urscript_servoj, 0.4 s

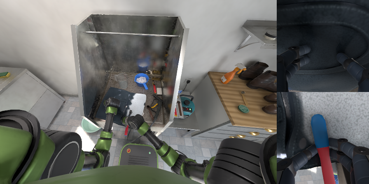R joints -51 -9 111 17 -58 142, 337 117 846, 20 7 -98, -13 -99 -10, 13, tips 0 -15 145, 12 16 145, -12 14 146. L joints -1 -8 110 -40 -80 -89, 491 284 845, 34 -1 -94, 12 99 3, 50, tips 0 35 145, 12 -31 146, -12 -32 146. Torso joints 655. Base. Head 5 55. Camera 103 6 1651, 57 5 -82, 9 -100 0
servoj([-0.8922, -0.1517, 1.9373, 0.2984, -1.0190, 2.4764]) # right
rq_move(228) # right
set_thumb([0.000, -0.015, 0.145]) # right
set_index([0.012, 0.016, 0.145]) # right
set_middle([-0.012, 0.014, 0.146]) # right
servoj([-0.0147, -0.1458, 1.9192, -0.7041, -1.3879, -1.5561]) # left
rq_move(154) # left
set_thumb([0.000, 0.035, 0.145]) # left
set_index([0.012, -0.031, 0.146]) # left
set_middle([-0.012, -0.032, 0.146]) # left
set_torso([0.655])
set_base([0.000, 0.000, 0.0000])
set_head([0.0860, 0.9597])

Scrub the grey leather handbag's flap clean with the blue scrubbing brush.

servoj([-0.9003, -0.2714, 2.0464, 0.3000, -1.0031, 2.4809]) # right
rq_move(255) # right
set_thumb([0.000, 0.011, 0.129]) # right
set_index([0.012, -0.005, 0.136]) # right
set_middle([-0.012, -0.006, 0.136]) # right
servoj([-0.0162, -0.1455, 1.9072, -0.7061, -1.3851, -1.5451]) # left
set_thumb([0.000, 0.033, 0.145]) # left
set_index([0.012, -0.034, 0.146]) # left
set_middle([-0.012, -0.031, 0.146]) # left
set_base([0.000, 0.000, 0.0002])
set_head([0.0837, 0.9600])
